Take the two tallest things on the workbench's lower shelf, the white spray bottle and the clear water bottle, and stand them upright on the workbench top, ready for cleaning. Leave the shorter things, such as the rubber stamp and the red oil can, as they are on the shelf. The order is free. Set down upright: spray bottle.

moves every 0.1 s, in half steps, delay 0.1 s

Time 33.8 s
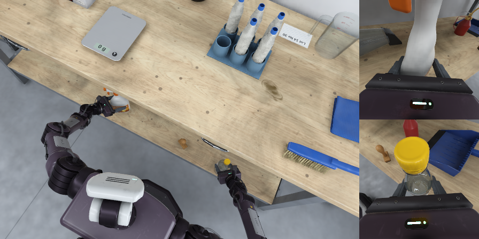C568 R580854329484567573598500522059e589757222 L439858420577541548553500415073e389769337

R501490498 L500490500
R501474498 L500472500
R499456502500500500490 L502452501
R500446500 L499440502
R499456497 L499452497
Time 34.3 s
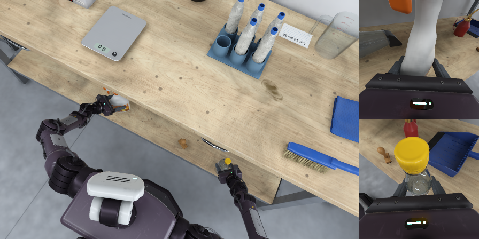C568 R580850329484568572598500522058e590754220 L439854420577541549553500415073e385763339

R501478498 L498472499
hold
R500496500
R498496499503500499500
hold
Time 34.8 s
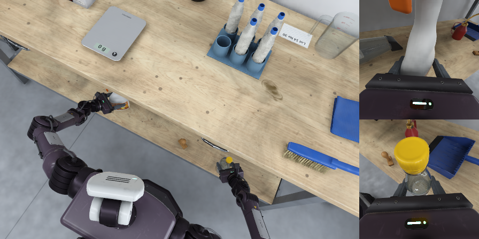C568 R580844329484567572598500522057e591750219 L439849420577541548553500415073e380758339

hold
hold
hold
hold
hold
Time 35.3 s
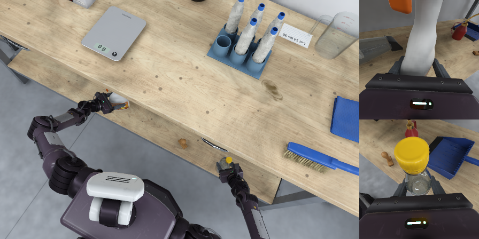C568 R580844329484567573598499522057e591750219 L439849420577541548553500415073e381758339

L501492498
hold
hold
hold
R488484491499494502500 L500482477503504499500e490484503
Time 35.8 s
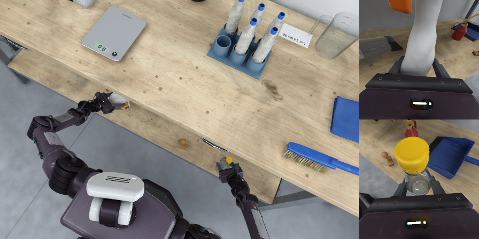C568 R580844329484567573598499522057e591750219 L439848420577541548553500415073e380758339

R476468484499486502500 L502470454503508499500
R466454477500482500500 L504460433500512500500
R457448473502478501500 L505454419500514500500
R452444469502476501500 L507448408501514498500
R451444465500476500500 L506446404501516498500
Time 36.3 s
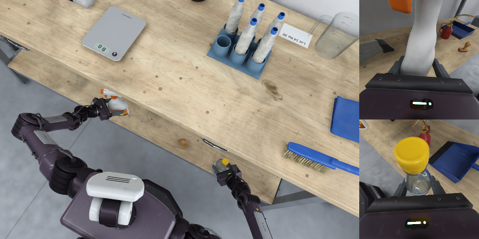C568 R571834324473567569593500537057e592744215 L440840404581541542545501411073e372747337

R450444464500476500500 L505446401500516500500
R452444463502476501500 L503444401501514498500
R453442461502476501500 L503444401499514497500
R454442459500476500500 L500442404501514498500
R456442458500478500500 L499438406501514498500
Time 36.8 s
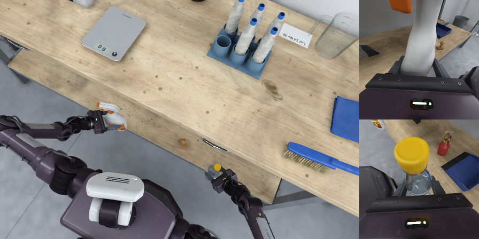C568 R556818312457567560581500559057e592729207 L441824375586541530532501405073e358727325

R458442454501478503500 L499434408501514498500
R460444453501480503500 L498432414501514498500
R462446454499480502500 L496434421498512499500
R467452458499484502500 L496440432498512499500e491446452
R474458462499486502500 L498446444499510497500e494454455
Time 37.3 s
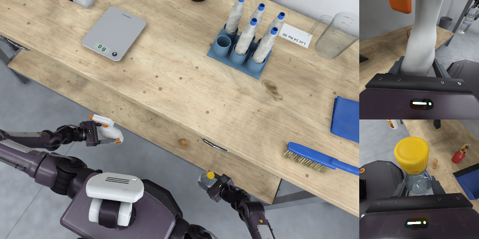C568 R545803300445567550569501573057e589716200 L440808353589541520522501402073e353710312

R479466471499490502500 L499456457499508497500
R484474479499492502500e489488489 L499466468
R492486488 L499482480
hold
R501498498
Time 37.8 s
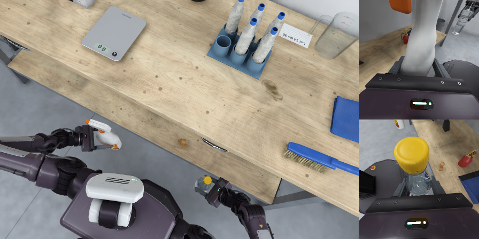C568 R542798295442567546564503577057e586711197 L440801346590540517518500402073e353703306

L498496499500502500500
hold
hold
hold
hold
